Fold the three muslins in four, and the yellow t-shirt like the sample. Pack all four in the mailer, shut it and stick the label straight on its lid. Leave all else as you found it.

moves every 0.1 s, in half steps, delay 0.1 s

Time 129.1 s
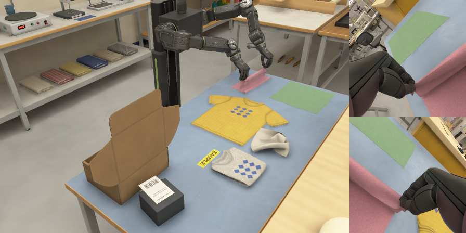C533 R595703655502600498568497427000t512532604i517538604m504542605r489538602l477540592e505642654 L636704692501600498432503573000t510469604i515460605m503460605r489462602l477461592e618636783

R522480474501500501500 L522480474
R521480475e517492509 L521482475503500500500
R518482478 L521484478
R515488484500500500500 L515488484
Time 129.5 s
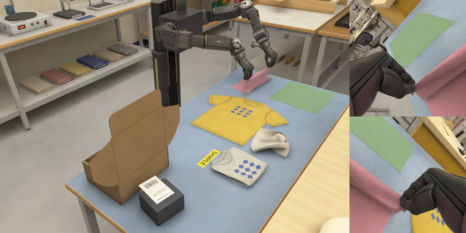C533 R599700651501600499568498427000t512532604i517538604m504542605r489538602l477540592e508641655 L640701688501600499432501573000t510469604i515460605m503460605r489462602l477461592e617636779

R502502496 L503502497
R488516511 L488514511e501502501
R481524521499500499500 L482522519499500499500e503498509
R478526523497500497500 L479524522
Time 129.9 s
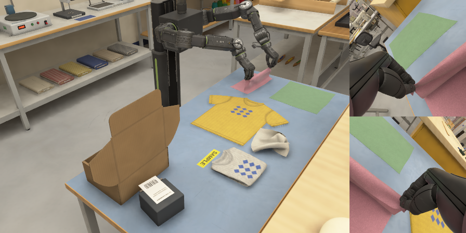C533 R599701650501600499568498427000t512532604i517538604m504542605r489538602l477540592e509641656 L641702687501600499432501573000t510469604i515460605m503460605r489462602l477461592e617637777

R478526523 L478526523497500500500
R478526523 L478526523497500500500
R478526523 L478526523499500499500
R477526522499500499500 L478524523499500499500
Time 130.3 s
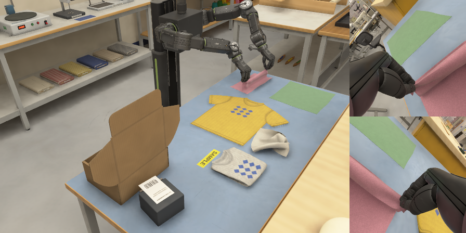C533 R596706654502600498568497427000t512532604i517538604m504542605r489538602l477540592e507643655 L637707691501600498432503573000t510469604i515460605m503460605r489462602l477461592e618637780

R477528522 L478524523
R478528523 L478526523499500499500
R478526523 L478526523
R478524523e499508499 L478526523
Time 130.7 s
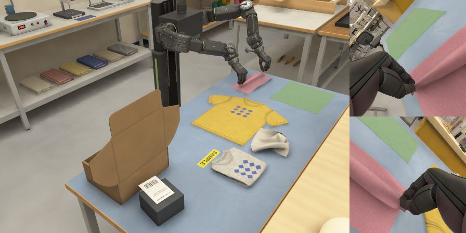C533 R592711658503600497568496427000t512532604i517538604m504542605r489538602l477540592e505645654 L634711695503600497432504573000t510469604i515460605m503460605r489462602l477461592e619638783

R478524523499500499500e499506499 L478524521
R481522521 L480520519
R482518516 L482516516499502499500
R487514512 L485512514
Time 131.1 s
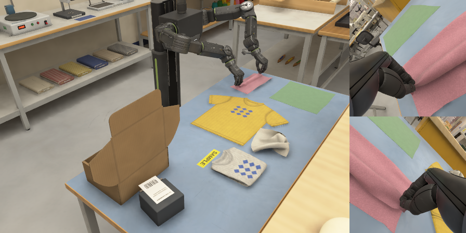C533 R588715662504600496568495427000t512532604i517538604m504542605r489538602l477540592e504647653 L630716698503600497432504573000t510469604i515460605m503460605r489462602l477461592e620640785

L491508508
R497502506
hold
hold
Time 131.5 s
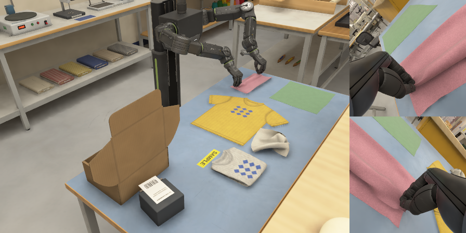C533 R587717663504600496568495427000t512532604i517538604m504542605r489538602l477540592e504648653 L629717699503600496432505574000t510469604i515460605m503460605r489462602l477461592e621641786

hold
R497498503r500501500 L496498504t504485495l500499500
R496498504t502507498i500500499m499501500r499506501l499505501 L496498507t503491497i502504498m500497500r499494501l498494501
R494498505t501495500i501513502m499512500r499514501l498513501 L496498507500498500500t503504499i502490501m500488500r499486501l498486501
R493498507t501486501i501521501m500517500r499523501l500518500 L496498507t502512500i502481501m500484500r499477501l499480501
R493498507t501485501m500513500r501514499l501517499 L494500505t502514501i500480501m500483501r501485500l501482499
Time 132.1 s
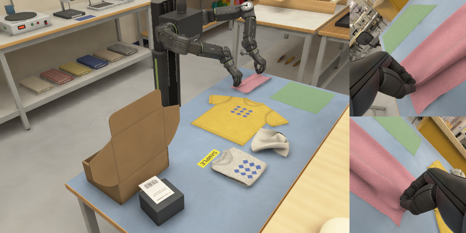C533 R587717664504600496568495427000t512533603i517542605m503545605r489544603l476546593e504648653 L628717700503600496432505573000t511470604i517459605m503456605r489456603l475454593e621641787

R493500507i500511500m500509500r501507498l501510499 L493500507t500510501i500486500r501492499l502490499
R494500505m500505500r501504499l501506499 L493498507r501497499l502496499e499496499
R494500505 L493498507t500501500e499494499
R493498507 L493498507r500498500
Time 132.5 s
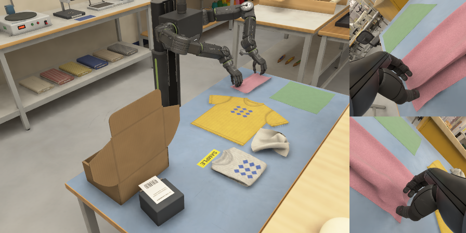C533 R586717665504600496568495427029t513518604i517560605m503560605r489559602l476562592e503648653 L627717701503600496432505573030t513482605i517439606m503440606r489440602l477437592e621641788

L494498505
R496498504 L496498504
hold
hold
